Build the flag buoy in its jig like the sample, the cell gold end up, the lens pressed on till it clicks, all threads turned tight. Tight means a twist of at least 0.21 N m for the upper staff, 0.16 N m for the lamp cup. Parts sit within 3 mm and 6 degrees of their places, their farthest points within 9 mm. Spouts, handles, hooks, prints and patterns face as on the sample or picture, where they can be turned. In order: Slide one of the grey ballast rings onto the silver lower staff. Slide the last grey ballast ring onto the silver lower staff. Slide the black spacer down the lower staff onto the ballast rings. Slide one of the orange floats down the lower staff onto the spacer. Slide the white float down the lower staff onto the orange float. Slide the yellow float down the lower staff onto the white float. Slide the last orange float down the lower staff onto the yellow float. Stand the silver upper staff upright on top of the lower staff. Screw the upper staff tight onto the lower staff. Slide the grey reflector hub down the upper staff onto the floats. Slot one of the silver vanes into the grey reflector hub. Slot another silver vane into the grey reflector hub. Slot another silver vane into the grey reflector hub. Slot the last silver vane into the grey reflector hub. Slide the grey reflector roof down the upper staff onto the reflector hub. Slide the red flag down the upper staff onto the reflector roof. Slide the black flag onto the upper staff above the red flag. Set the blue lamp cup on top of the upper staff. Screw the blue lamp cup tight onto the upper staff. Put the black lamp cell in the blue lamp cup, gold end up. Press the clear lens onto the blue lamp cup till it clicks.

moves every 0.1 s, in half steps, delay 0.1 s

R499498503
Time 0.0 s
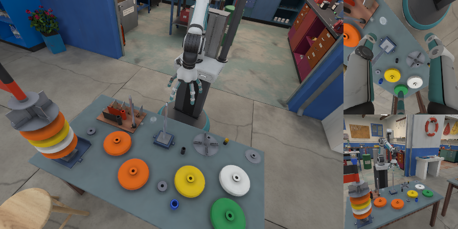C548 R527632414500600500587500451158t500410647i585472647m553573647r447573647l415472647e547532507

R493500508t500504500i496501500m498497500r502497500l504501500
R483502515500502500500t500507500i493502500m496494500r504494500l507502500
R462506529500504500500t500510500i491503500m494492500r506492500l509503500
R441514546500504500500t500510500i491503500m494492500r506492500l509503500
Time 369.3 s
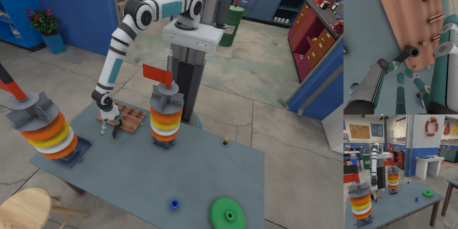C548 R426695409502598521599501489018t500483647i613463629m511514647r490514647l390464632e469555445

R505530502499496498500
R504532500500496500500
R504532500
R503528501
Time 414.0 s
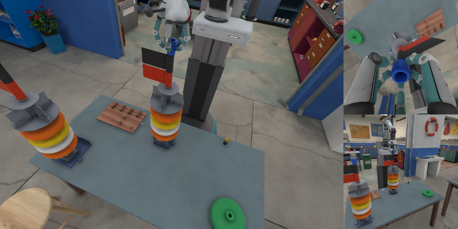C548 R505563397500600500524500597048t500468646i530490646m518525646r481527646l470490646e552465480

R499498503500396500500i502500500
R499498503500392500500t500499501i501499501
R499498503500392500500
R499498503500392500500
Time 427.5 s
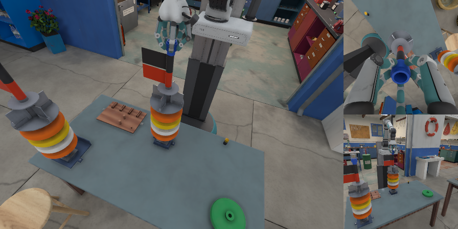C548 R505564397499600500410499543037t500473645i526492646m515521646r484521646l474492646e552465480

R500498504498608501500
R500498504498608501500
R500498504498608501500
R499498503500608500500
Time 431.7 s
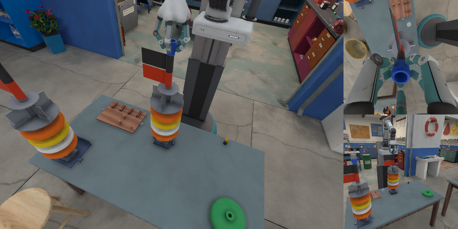C548 R505564397499600499600501508043t500471647i529491646m517524646r482524646l473491647e552465480

Rt500502499i499501499m499498499r501498499l502501499
R499498503500500500500t500505498i495502498m496495497r504495498l507502497
Rt500509496i491503496m494491495r506492496l511503495
Ri491503496m494491495r506491495l511503495
R500498504500524500500i493502497r505492496l509503496
R500498504500566500500t500507497m495492496r504493496
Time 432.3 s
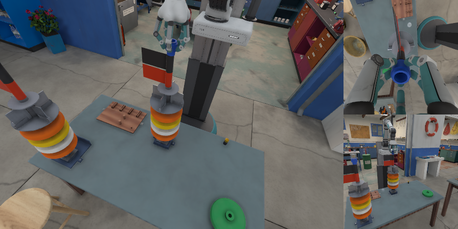C548 R505564397499600499600501509038t500473646i525492645m516522646r484522646l475492646e552465480

R500498504499594498500i494502497m495493497r504493497l508502496
R499498503497604499500t500506497
R499498503497606499500i495502498m496493497r503494497
R501498502499606498500l507502497
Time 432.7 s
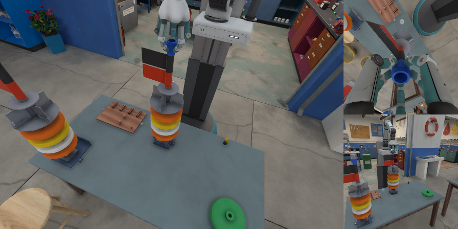C548 R505564397499600499588500452039t500473646i525492645m516522646r484522646l475492646e552465480

R499498503499606498500
R499498503500608500500m495494497l507501497
R500496504498608501500
R501498502498606501500
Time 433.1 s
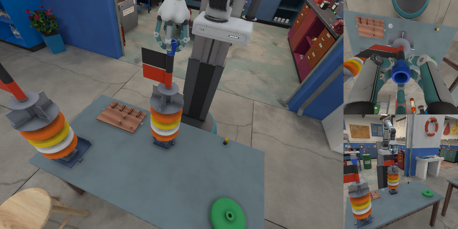C548 R505564397499600500519500402039t500473646i525492645m516522646r484522646l475492646e552465480

R499498503497606499500
R499496503497606499500t500506498i496504498r501492497
R500498504497608499500i496507498m495496497r499491497l508498497
R500498504500608500500
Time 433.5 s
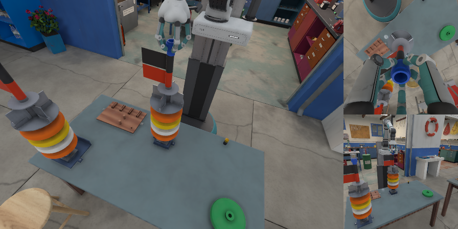C548 R505564397499600499453499412038t500473646i524488645m517520646r487524646l474494646e552465480

R499498503500584500500t500504498i497511497m491497497l509495497
R498498501500542500500
Ri496505497m488499497l507500497
R497498503498504501500
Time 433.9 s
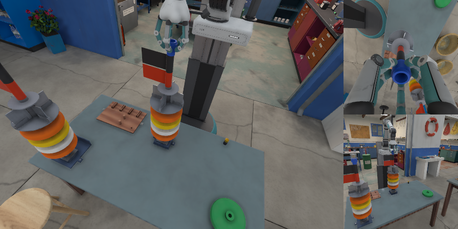C548 R505564397499600500413499450038t500473646i525494645m520519646r484523645l476491645e552465480

Ri496502498m487500497
hold
Ri496501499r502491497l508501497
R499498503500508500500t500510496i489503495m482495493r506485494l514504494
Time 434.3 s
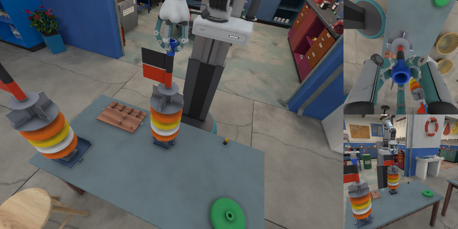C548 R505564397498600499413498451039t500473646i525494645m520519646r484523645l475491646e552465480

R499498503499518498500t500514493i483505491m478491489r509481490l520506490
R497498503499524498500t500515493m477491489
R498498505500526500500i485506492r509480489l521505489
R498498505500526500500t500513494m476493489l522503489
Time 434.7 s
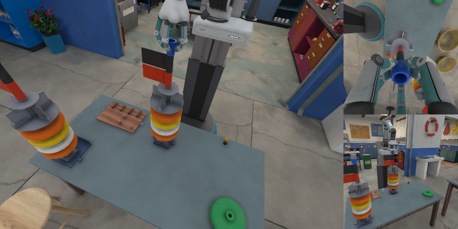C548 R505564397499600499409499459037t500475645i522492644m519518645r485523646l474493646e552465480

R500498504498526501500r507478489l522501489
R500498504497520499500i487509493r506477489l523500489
Ri487512492m486488491r503477490
R498498505500506500500
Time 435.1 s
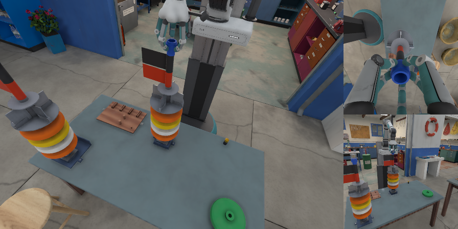C548 R505564397499600499403499474036t500474646i522489644m512523645r488524645l474494645e552465480

Ri487514491m487487491r501476489l523499489
hold
Rt500514493i487516491m487487491r500474489l524499489
R498498505500510500500t500518490i482518486m484482487r503470484l529500484
R498498505500518500500i481519486r503469484
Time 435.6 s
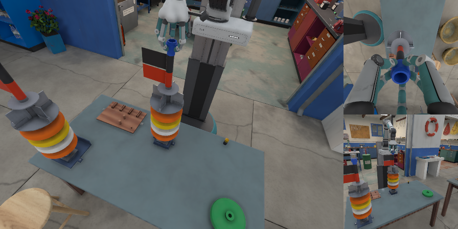C548 R505564397499600499403498474036t500474646i522489644m512522645r488524645l475494645e552465480

R499498503500522500500t500519490i481520486m484482487r502469484l530499484
R500498504500524500500i482521486m484482487r500468484l530499483
R500498504500520500500i483523486r499467484l530497483
hold
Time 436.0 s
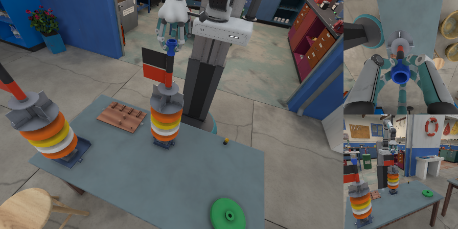C548 R505564397499600500401499484035t500474645i522487644m514521645r490524645l475496645e552465480

Ri483526485l531495483
hold
Ri483527485l531494483
hold
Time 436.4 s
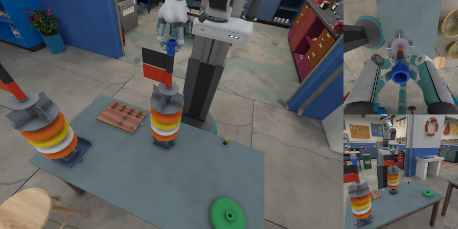C548 R505564397499600500401499486035t500474646i522487644m515520645r490524645l475496645e552465480

Rl531492483
hold
Rt500516492i482520487m485485490r502472486l528497485
Rt500507497i492508496m493494496r502488495l512497495
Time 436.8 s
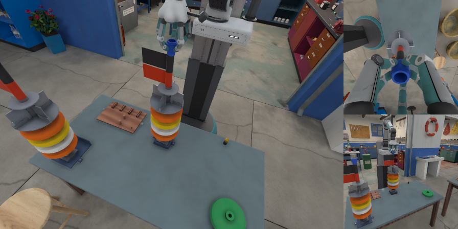C548 R505564397499600500401499486035t500474646i522487644m515520645r490524645l475495645e552465480

Rt500499500i500501500m499500500r499500500l500500501
Ri501501500m500501500r499500500l500499500
Ri501501500r498500500l499499500
R499488503500500500500t500499500m499501500
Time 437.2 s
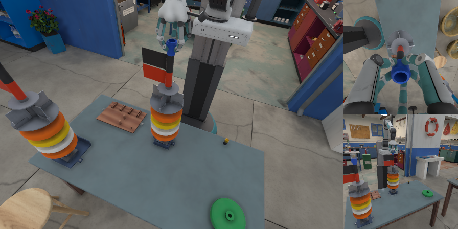C548 R505564397499600500401499488039t500473646i523485645m516521645r491526645l473496646e552465480

R499476503500494500500t500498500i502501500m500501500r497500500l498498500
R499460503498488501500t500496499i504500499m501503499r496502499l497498499
R500450504498484501500
R500456504500486500500t500498500i503500500m501502500r498501500l497499500
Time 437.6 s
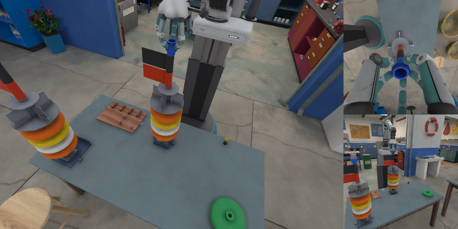C548 R505559397499600499402498483044t500470645i526486644m517524645r487527645l471494645e553464483

R499472503500490500500t500498501i503502501m502502501r496500501l498498501
R498486501500494500500i503503502r495499502l498497501
R498490501i503503502m502502501l499497501
Rt500499501i502502501r497500501
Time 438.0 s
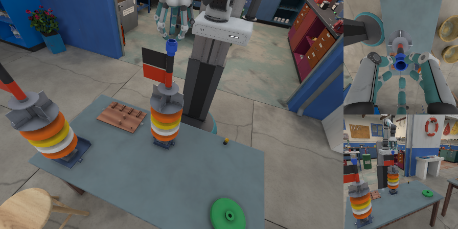C548 R505554397498600499403498476048t500467646i529487645m518526645r484528645l469492646e554463483

Rm501501501l499498501
Rt500499500i501501500
hold
Rt500502500i500501500r500499500l501500500
R511496506500502500500t500505500i496501500m498497500r502497500l505502500
R527494508500504500500t500501500i499500500m499499500r500499500l502501500
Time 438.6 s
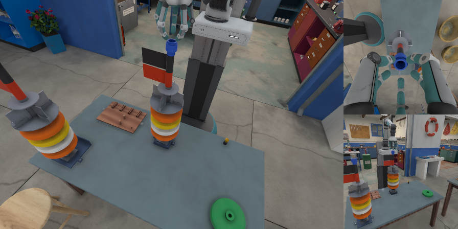C548 R505553397499600499403498476051t500466647i532490646m520527647r481527646l468489647e554463483

R555494512500510500500t500505498i492502497m495493497r505493497l509503497
R580500516500516500500t500502500i498500500m499498500r501499500l502501500
R593522516500520500500t500503499i497501499m498497499r502497499l504501498
R592550512500522500500t500508497i490503496m494491496r506492496l511503495
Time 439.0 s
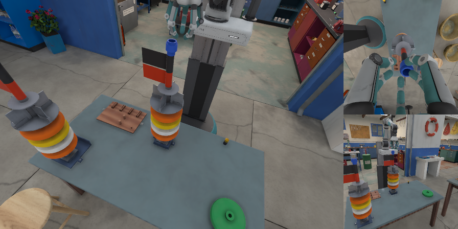C548 R515553399498600499401498483040t500471646i526491645m516523645r484523645l474492646e558461488

R581574508499522498500t500499501i501500501m500501501r499500501l498499501
R571584503499520498500t500502500i497501500m498498500r501498500l503501500
R562592503499520498500t500496502i505498503m503505503r497504503l493498503
R556596500499520498500t500497501r498503502
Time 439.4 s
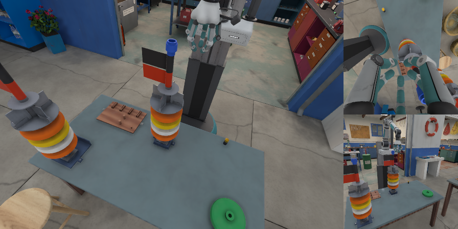C548 R533567400498600500400498499035t500474646i524492645m515520645r485520645l477492645e562460488

R552598500499520498500i504499501
R549598499500520500500
R549598499500520500500
R549598499499520498500
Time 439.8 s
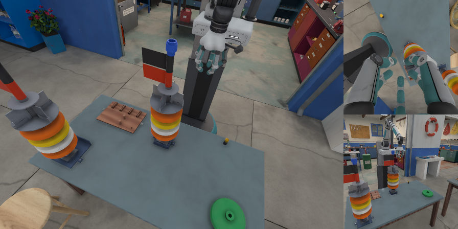C548 R545588399498600501401498514041t500471646i527491646m516523647r483523647l473491646e563464478

R550600501497520499500
R550598501497520499500
R552598500499520498500
R552598500499520498500
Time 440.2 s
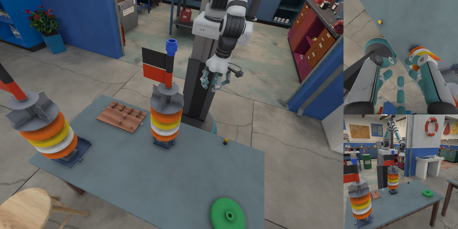C548 R556610398499600501404499529041t500471647i528491646m517523647r483523647l473491646e565471465

R552598500498518501500
R554596499498518501500
R555596501497520499500
R555596501499520498500
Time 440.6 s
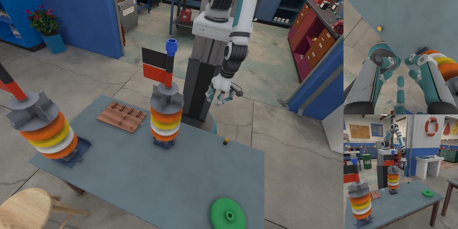C548 R569634398499600501410498544041t500471647i528491646m517523647r483523647l473491646e571485448

R553596502499520498500
R554596499497520499500
R555596501497520499500
R555596501499520498500
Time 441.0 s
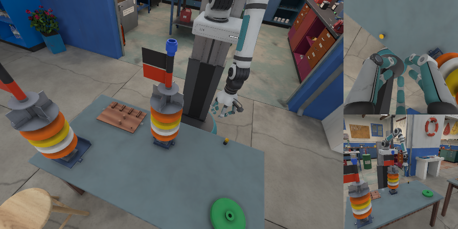C548 R580653397499600501417499555041t500471647i528491646m517523647r483523647l473491646e577497439

R555596501500520500500
R554596499498518501500
R555596501497518499500
R555594501499520498500
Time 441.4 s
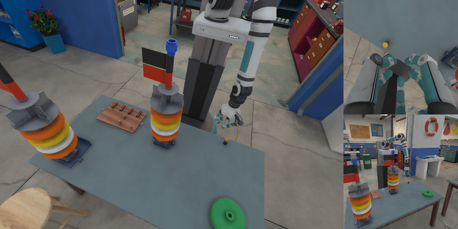C548 R592674397499600501425498567041t500471647i528491646m517523647r483523647l473491646e586515431

R553592502499520498500
R550586501497518499500
R542572502497514499500
R531554502499510498500
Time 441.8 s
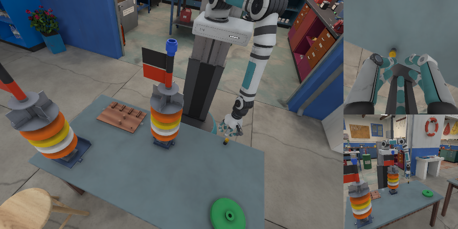C548 R604696397499600501437499577041t500471647i528491646m517523647r483523647l473491646e596538428

R520532501499508498500
R509516501
R504506500
R503502501
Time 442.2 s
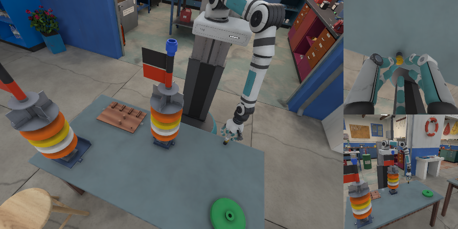C548 R608703397500600501441499580041t500471647i528491646m517523647r483523647l473491646e597544429

hold
hold
hold
R501512502
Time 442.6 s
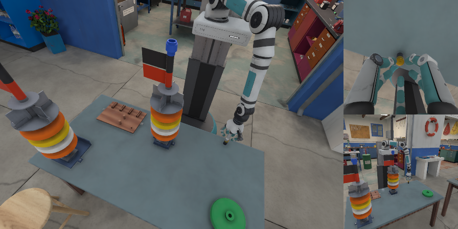C548 R608703396500600501440500580041t500471647i528491646m517523647r483523647l473491646e598544429

R502526499
R502536499498502501500
R504536498
R501530502
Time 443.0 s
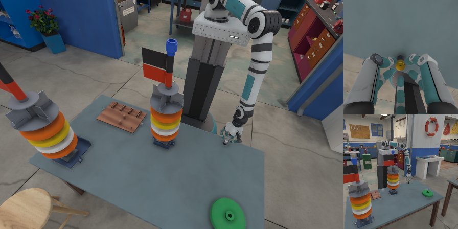C548 R609709396500600500441500581041t500471647i528491646m517523647r483523647l473491646e598549429

R499518503t500502500i499500500m499498500r501498500l501500500
R498508501t500505500i496502500m497495500r503496500l505501500
Rt500508500i492503500m495493500r505493500l508503500
Rt500510500i490503500m494491500r506491500l510503500
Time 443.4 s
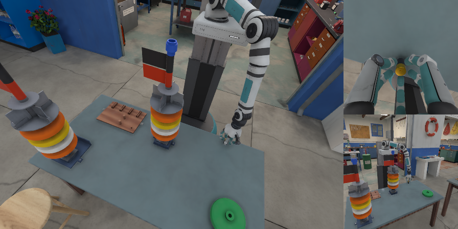C548 R609713396500600500441500581035t500474647i526492646m515521647r485521647l475492647e598555429

Rt500510500i489503500m496495500r504495500l510504500
R501498502t500505500i495501500m496495500r504495500l505502500
Rt500502499i499500499m498497498r502497498l502501499
Rt500504497i494502496m495492495r505492495l507501496
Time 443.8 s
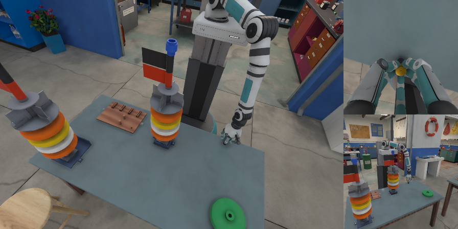C548 R609713396500600500441500581022t500482648i518494648m511516648r489516648l482494648e598554429

Rt500508496i489504494m492489493r507489493l511503494
R499496503t500510494i487505493m491488492r508488492l513504492
R499484503t500510495r508489493
R494466500i488504494l512504493
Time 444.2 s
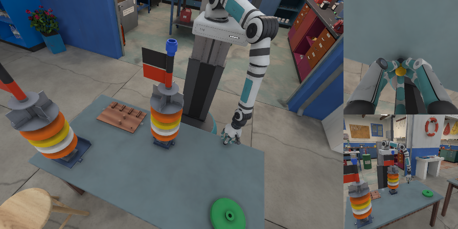C548 R609713396500600500441500581020t500482647i517494646m511515647r489515647l483494647e598555429

R480438499
R463416500
R452404498500502500500
R445400499502504499500
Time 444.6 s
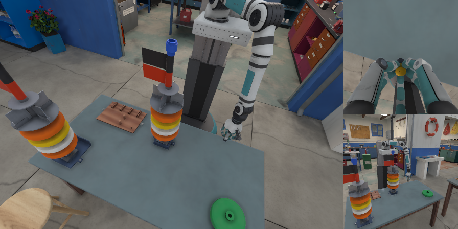C548 R604699396500600499441500581020t500482647i517494647m511515647r489515647l483494646e596542428

R444398500
R442400500501502502500
R444400500501504502500
R444400500
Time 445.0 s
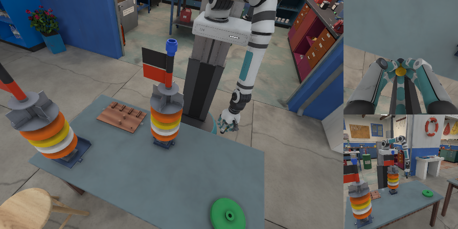C548 R592678395500600500443500582020t500482647i517494647m511515647r489515647l483494646e587522429

R444400500500502500500
R444400500500502500500
R444398501500504500500
R444398500
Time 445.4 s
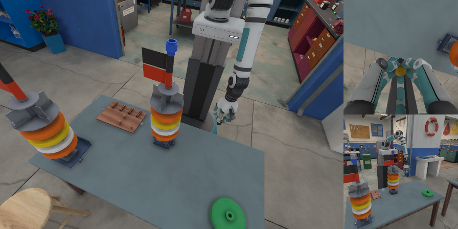C548 R580657394500600499445501583020t500482647i517494647m511515647r489515647l483494646e578503435

R444400500503502501500
R444400500503504501500
R444400500
R444400500500502500500
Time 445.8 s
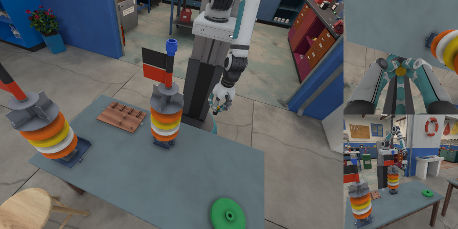C548 R568636394500600500447500585020t500482647i517494647m511515647r489515647l483494646e570487446

R444398500500502500500
R444398501500504500500
R444400501
R444400500501502502500
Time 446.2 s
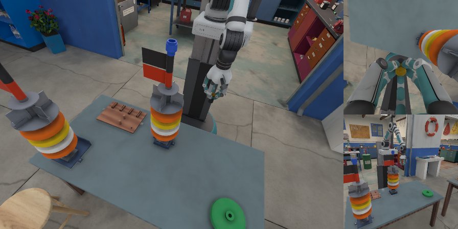C548 R557614394500600499449501586020t500482647i517494647m511515647r489515647l483494646e565475459

R443398498501502502500
R444400500500504500500
R444400500
R445398499502504499500
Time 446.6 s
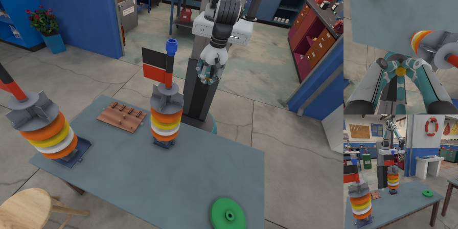C548 R543591393500600499451501587020t500482647i517494647m511515647r489515647l483494646e561466473

R446398501
R447398502501502502500
R448398504501502502500
R448398504500504500500i488504493m490489492r507489493l512503494
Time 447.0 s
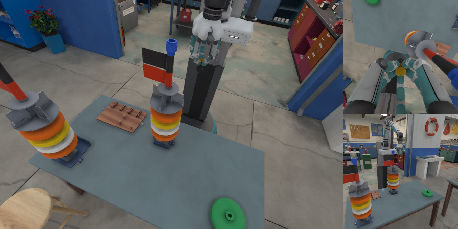C548 R533572393500600500452500588020t500482647i517494647m511515647r489515647l483494646e560464479

R444400506
R438404508500504500500
R427420513
R420438516
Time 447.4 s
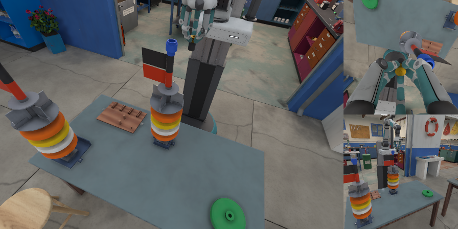C548 R519549394500600500454500589020t500482647i517494646m510515647r489514647l483494647e558462485

R424462516500502500500
R439480514
R459492511501502502500m492489493l512504494
R477496507
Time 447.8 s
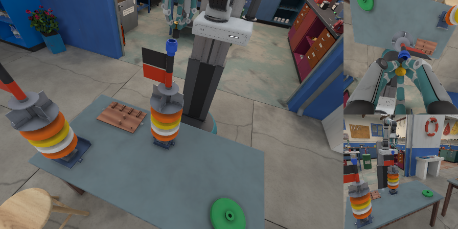C548 R507544396500600500455501590020t500482647i517494646m510515647r489514647l483494647e555462485

R491498504
R495496504
hold
hold
